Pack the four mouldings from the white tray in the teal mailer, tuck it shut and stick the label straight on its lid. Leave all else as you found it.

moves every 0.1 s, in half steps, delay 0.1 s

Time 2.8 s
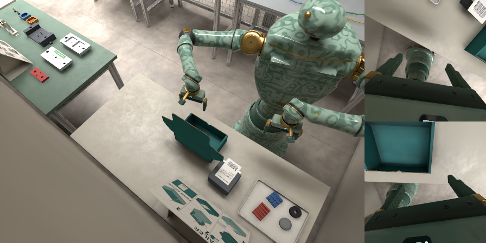C560 R497736407500600501407500537110e492687478 L594730358501600500407501536110e663674339

hold
B501497498
B503487492
R497500501 L497500501 B506475484
B509464476
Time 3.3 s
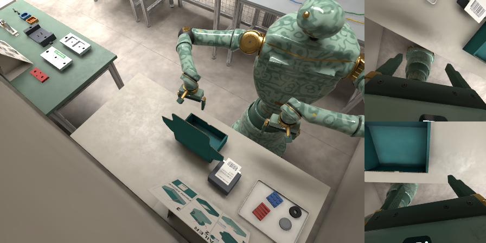C560 R491736411499600501408499539110e487687483 L587730360500600500408500539110e655674340

B511455470
B513448466
B513445464
B513444463
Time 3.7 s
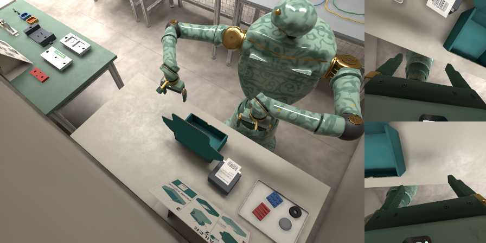C560 R469736425500600501411500546110e474687495 L560730367501600500411501546110e631674340

R501500503 B513446465
B512452468
B509461474
B507471481
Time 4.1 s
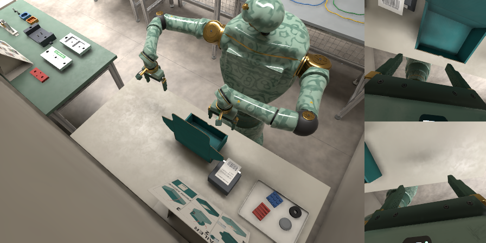C560 R444737446500600501417500555110e456686515 L529730378501600500416501555110e596674345

B504483489
hold
hold
hold
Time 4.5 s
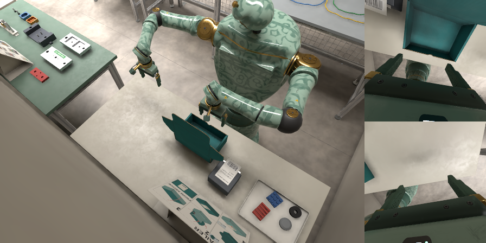C560 R438736452500600501418500557110e450686523 L521730382501600500418501557110e583674348

hold
hold
hold
hold
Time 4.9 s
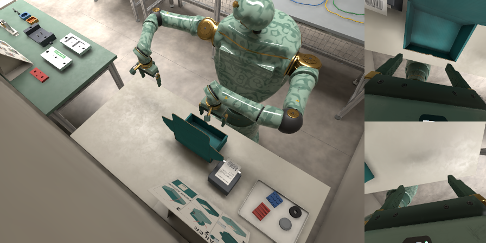C560 R438736452500600501418500557110e450687522 L521730382501600500418501557110e584674347

L528510468497508503490
L555522433494514507483
L566528415494516507500
L564526415495512505496
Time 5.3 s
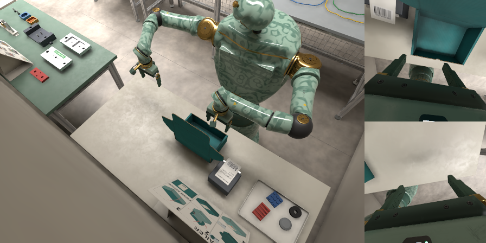C560 R439736452500600501418500557110e450686522 L530734370497600497423499564093e597678342

L558526415495510503500e587540480
L556524415496508501497e583540487
L557526411496506501500
L557526411497506503497
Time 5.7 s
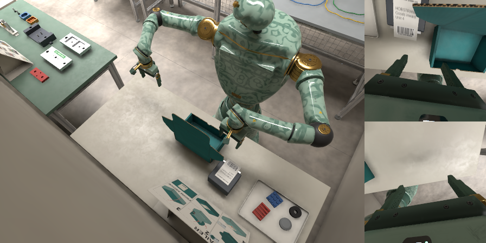C560 R438736452500600501418500557110e450686522 L541739354495600495427500568086e611685339

L554526412498504501500
L555526410496504501500
L553524410496504501500
L551526409498504501495
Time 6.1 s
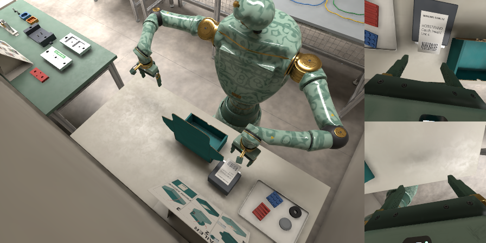C560 R438736452500600501418500557110e450686522 L553745335493600494429500571083e627690339

L549528409498504501500
L547528409498504501497
L544530406498504501500
L539532407495504503500
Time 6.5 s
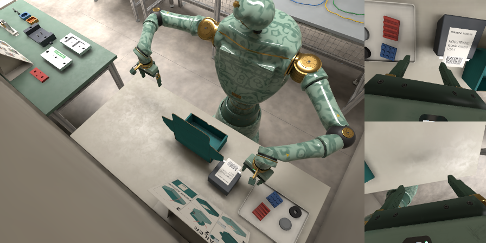C560 R439736452500600501418500557110e450686522 L564751316492599493432499573075e636694341

L535532406495504503500
L534534403496504501495
L531534405498504501500
L528532412497504503500
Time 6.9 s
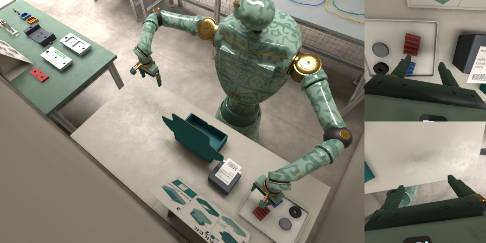C560 R439736452500600501418500557110e450686522 L573759292490599492435499576070e634699342

L516520444
L505506481
hold
L500498502498500500500
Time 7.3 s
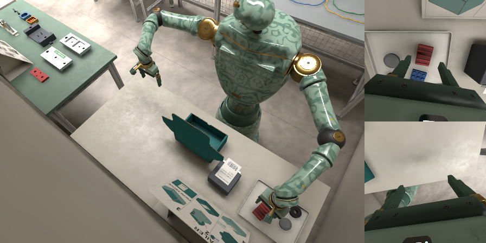C560 R439736452500600501418500557110e450686522 L575762285489599492436499576070e631701341

hold
hold
L498498501
L496498501
hold
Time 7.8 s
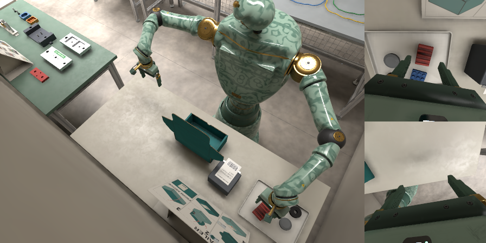C560 R439736452500600501418500557110e450686522 L575762285489599491436500576070e631701341

hold
hold
L506534499
L510566500
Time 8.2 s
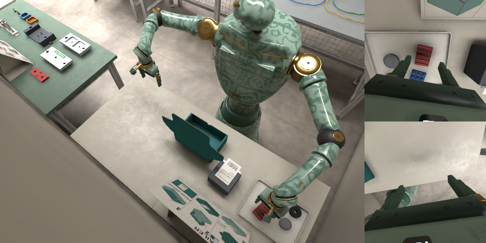C560 R439736452500600501418500557110e450686522 L575764285489599491436500576070e631702342

L508570500
L504552499
L502528500
L501508502
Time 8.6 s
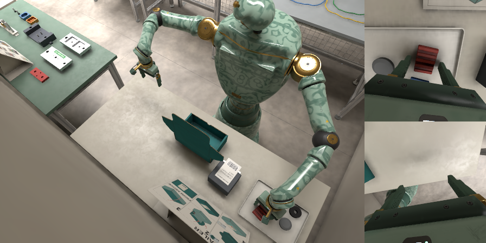C560 R439736452500600501418500557110e450686522 L576776285489599491436500577070e629707343

hold
L500498500500500500462
hold
hold
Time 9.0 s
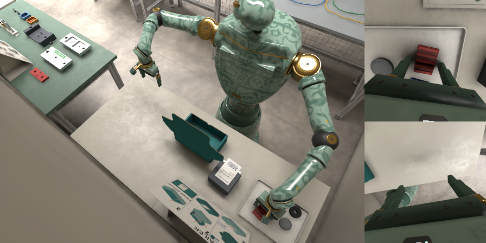C560 R439736452500600501418500557110e450686522 L576776285489599491436500577055e629707343

hold
hold
hold
L498456508500502500500
L495416519500506500500
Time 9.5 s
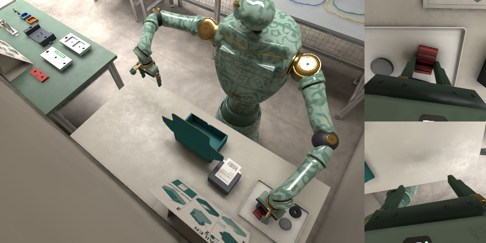C560 R439736452500600501418500557110e450686522 L576776285489599491436500577045e629707343

L486416548500516500500
L475440576500526500500
L469456591500532500500
L468464599502534499500
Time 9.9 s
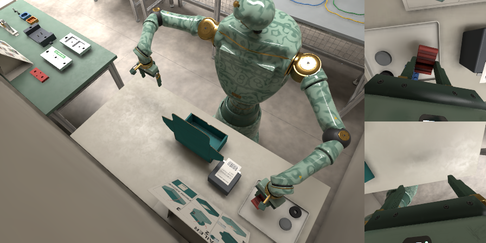C560 R439736452500600501418500557110e450686522 L572760297488599491447501585045e636701343

L465468601502536499500
L463470600502536500500e503484497
L461470600502532500500
L457470599502530500500
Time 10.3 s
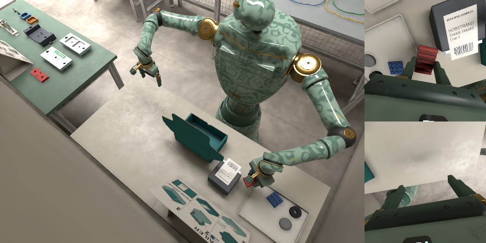C560 R439736452500600501418500557110e450687522 L564753318486599495470501595045e640698343

L454472598502530499500
L452474595500530498500
L448474594500528500500
L444474593502526500500
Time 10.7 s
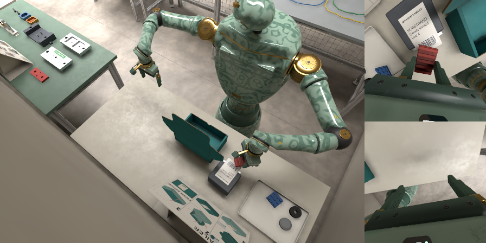C560 R439736452500600501418500557110e450687522 L554748338486599498491501600045e635696341

L443478591502526500500
L439482588500526500500
L434488585500528500500
L431492582500528500500
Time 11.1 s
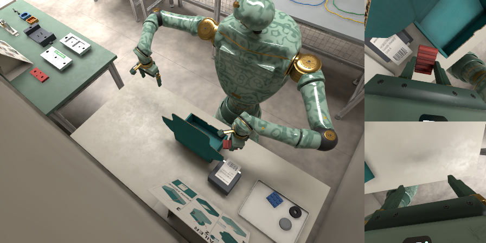C560 R439736452500600501418500557110e450687522 L541744357486599501510500599045e620695339

L426500577502530500500
L422504574501532502500
L420512567500532502500e407522529
L415516562500532502500e407528537
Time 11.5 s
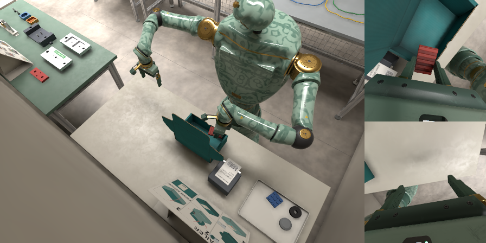C560 R438736452500600501418500557110e450687522 L524744373487599505533500594045e600695342

L414520559500532502500
L414526555500532502500
L429548546500528502500
L447570532500520502500
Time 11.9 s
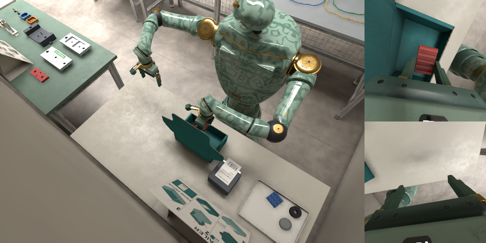C560 R438736452500600501418500557110e450687522 L506750385489599507555500584045e580700351

L473588516500510502500
L491598504
L500590498
L502572499500500502511
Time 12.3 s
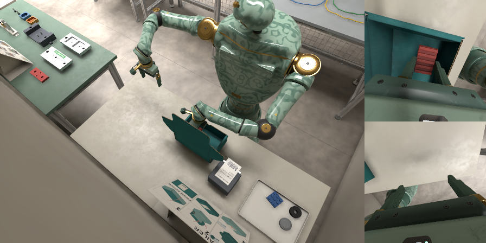C560 R439736452500600501418500557110e450687522 L501769388490599508560499580045e574712359

L502540499
L502514499
hold
hold
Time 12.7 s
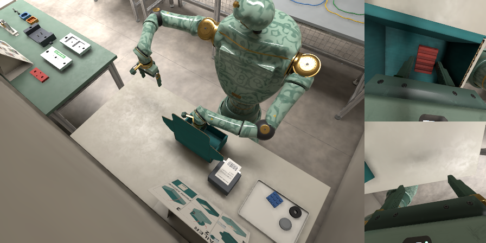C560 R438736452500600501418500557110e450687522 L501776388489599508560500580056e575718361

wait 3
L502500500
hold
hold
L502498500
hold
L502492500
L502454500
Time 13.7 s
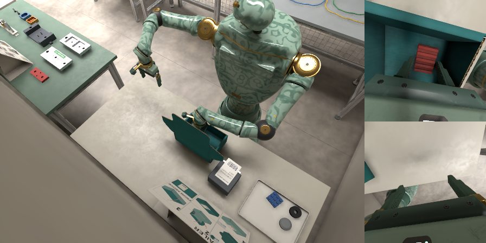C560 R439736452500600501418500557110e450687522 L501776388489599508560500580056e575718361

L502412499
L507392496500498500500
L516396492500494500500
L545420476500484500500e537454460
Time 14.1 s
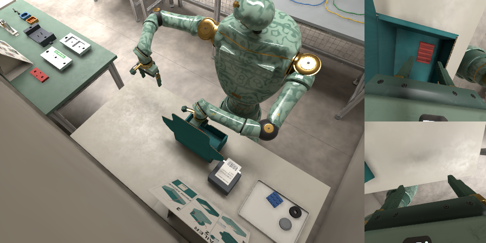C560 R438736452500600501418500557110e450687522 L502758387488599508559501580056e575709357

L574450458502476499503
L589468446502470499500
L592476442500468498500
L591484438500468498500
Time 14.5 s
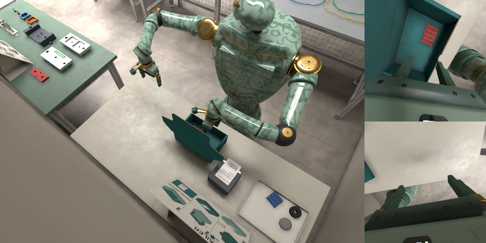C560 R439736452500600501418500557110e450686522 L518748378487599506544501590059e588701347

L588488433500466498500
L584494426500466498500
L579498420500466498503e600498487
L574504415500464500500
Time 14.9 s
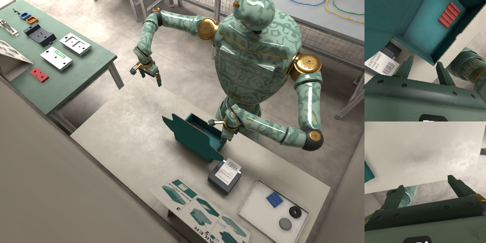C560 R439736452500600501418500557110e450686522 L538746362486599502517500599062e614697340

L571508412500464498500
L567510411500466498500
L565514411500466500503
L562516408500466500500
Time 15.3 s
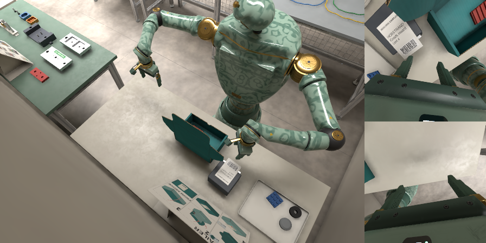C560 R439736452500600501418500557110e450686522 L551748345486599500494500600065e628697340

L562516408500466500500
L562516408498466500500
L562516408498466500500
L562516408500464500500
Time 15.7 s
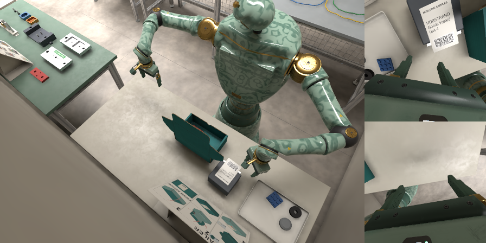C560 R439736452500600501418500557110e450686522 L564751325486599496469500595065e641697343

L561516410500466500504
L561516410498466500500
L561516410498466500500
L563516410498466500500
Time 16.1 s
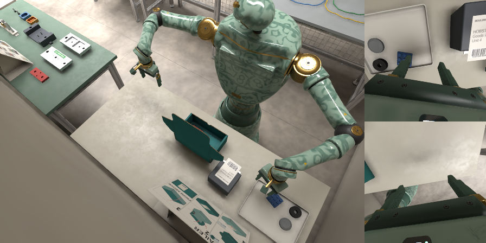C560 R439736452500600501418500557110e450686522 L579755303488599493443499582069e647697345

L561516410498466500500
L562516408500466500500
L561516410500466500503
L561518410498466500500
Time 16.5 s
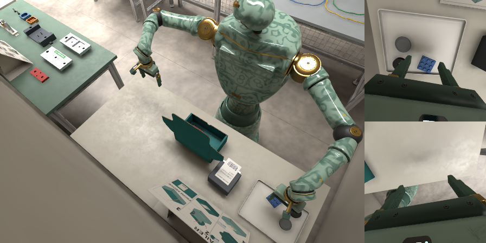C560 R439736452500600501418500557110e450686522 L591759286490599491427499568069e646698345

L558516415498468500500
L536510447498480500500
hold
hold
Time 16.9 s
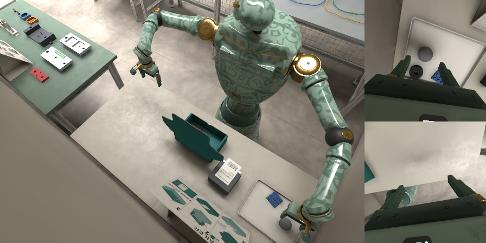C560 R439736451500600501418500557110e450686522 L601762272492599489415499553072e638699343

hold
L500498500
hold
hold
L498498501
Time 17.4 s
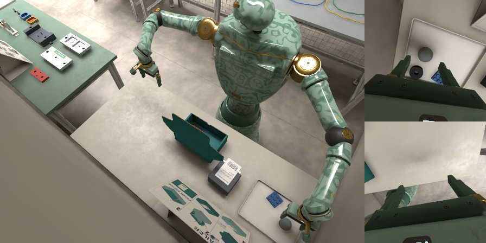C560 R439736452500600501418500557110e450687522 L601761272492599488415500553072e638699343

hold
hold
hold
L500536502
L500572502
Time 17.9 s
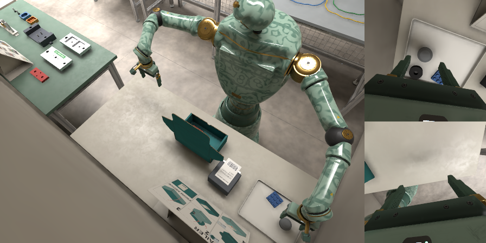C560 R439736452500600501418500557110e450687522 L600761272492599488415500553072e638699343

L501576502
L500554502
L502528500
hold
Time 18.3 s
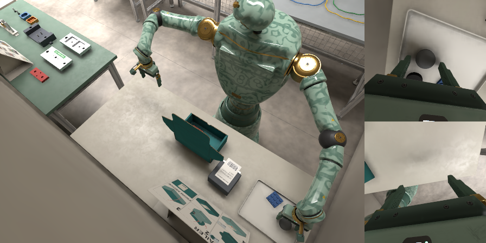C560 R439736452500600501418500557110e450687522 L600775273492599488416500553072e635705343

L500500500
L500500500500500500462
hold
hold
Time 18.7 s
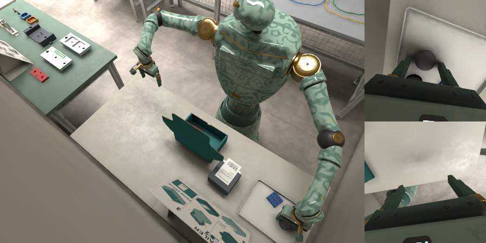C560 R439736452500600501418500557110e450687522 L600777273492599488415500553054e634706343

hold
hold
hold
L496454507
L489414520e542458498
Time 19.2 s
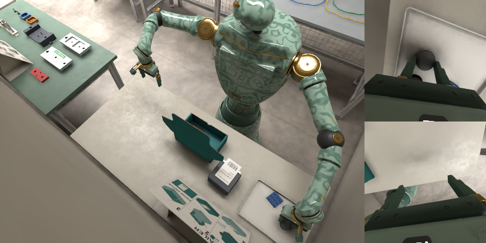C560 R439736452500600501418500557110e450687522 L600777273492599488416500553046e634706343

L472418547e550458504
L453446575500500500500
L441466589
L440474593
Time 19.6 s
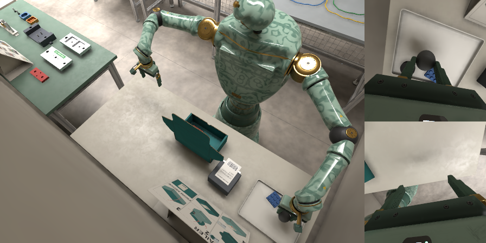C560 R439736452500600501418500557110e450687522 L594762282492599487415501553045e644699344

L438474592501502502500
L438474592
L440476593
L438478594
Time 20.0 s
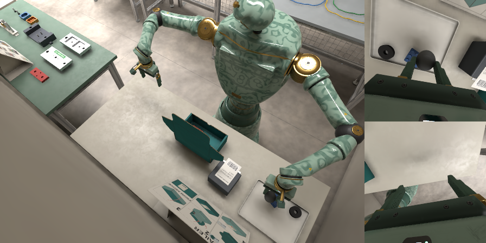C560 R439736452500600501418500557110e450687522 L581757301492599487416500554045e647697345

L437478592500502500500
L435476591
L433478591
L431480588501502502500
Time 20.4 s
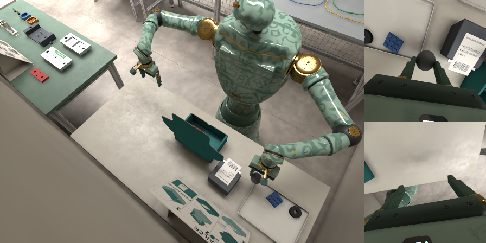C560 R439736452500600501418500557110e450687522 L568752320492599486416501555045e643696343

L430482586
L428484583
L424486582500502500500
L421488580
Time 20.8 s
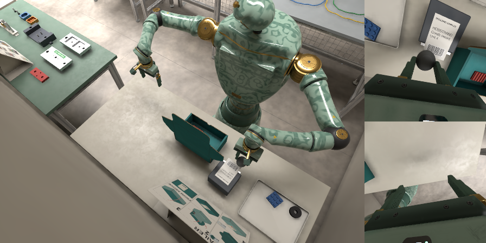C560 R439736452500600501418500557110e450687522 L552748338491599486417500555045e629695340

L416490574498502501500
L413494571
L411496569499502504500
L412498567
